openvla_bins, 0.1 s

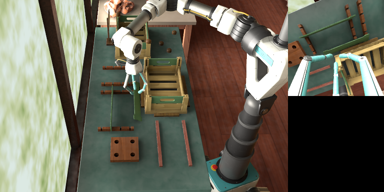R -42 -27 1687, 4 68 73, 75 -50 43, 25, tips 0 -20 200, 16 10 199, -16 9 199. Base. Camera 1328, 2 -71 -71

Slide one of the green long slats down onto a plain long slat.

109 132 133 127 144 147 37 128 128 128 128 128 128 128 128 128 128 128 128
